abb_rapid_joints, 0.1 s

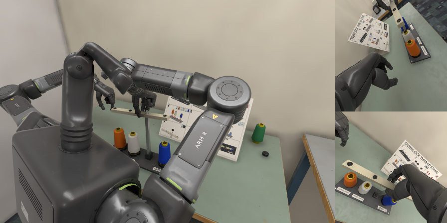R joints 134 4 -79 106 84 -91 91, 395 124 985, 0 5 -100, 96 27 1, 20, tips 15 29 124, 23 64 125, 6 64 125, -10 43 56, -22 42 51. L joints 55 97 -23 107 127 -78 -45, 404 401 908, 0 0 -100, -50 87 0, 17, tips 15 -25 124, 15 -70 126, 6 -43 74, -9 -40 66, -21 -39 59. Torso joints 125. Base. Camera -30 -364 1333, 68 56 -47, 64 -77 1
T_ROB_R: MoveAbsJ [134.2,3.7,-78.6,106.5,84.2,-91.0,90.8], vmax, fine, tool0;
T_ROB_R: g_MoveTo 20.2;
T_ROB_R: Set_thumb [14.7,28.6,124.1];
T_ROB_R: Set_index [23.0,63.7,124.9];
T_ROB_R: Set_middle [6.3,63.9,124.9];
T_ROB_R: Set_ring [-9.9,42.9,55.6];
T_ROB_R: Set_little [-21.8,41.6,51.3];
T_ROB_L: MoveAbsJ [54.9,97.3,-23.1,106.6,126.8,-78.2,-45.4], vmax, fine, tool0;
T_ROB_L: g_MoveTo 16.6;
T_ROB_L: Set_thumb [15.4,-24.8,124.3];
T_ROB_L: Set_index [15.1,-69.6,125.9];
T_ROB_L: Set_middle [6.1,-43.4,73.9];
T_ROB_L: Set_ring [-9.5,-40.0,66.2];
T_ROB_L: Set_little [-21.1,-39.4,59.2];
Set_torso [125.4];
Set_base [0.0,0.0,0.0];

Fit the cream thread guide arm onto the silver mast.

T_ROB_R: MoveAbsJ [134.3,3.6,-78.7,106.4,84.2,-91.2,91.2], vmax, fine, tool0;
T_ROB_R: g_MoveTo 24.2;
T_ROB_R: Set_thumb [14.6,27.2,124.0];
T_ROB_R: Set_index [23.0,66.7,124.9];
T_ROB_R: Set_middle [6.3,65.4,124.8];
T_ROB_R: Set_ring [-10.0,43.1,55.2];
T_ROB_R: Set_little [-21.2,40.7,52.0];
T_ROB_L: g_MoveTo 16.5;
T_ROB_L: Set_thumb [15.0,-24.3,124.3];
T_ROB_L: Set_index [15.1,-69.5,125.2];
T_ROB_L: Set_middle [6.3,-43.5,73.9];
T_ROB_L: Set_ring [-9.6,-40.3,65.5];
T_ROB_L: Set_little [-21.3,-39.5,59.1];
Set_base [-0.1,-0.1,0.0];
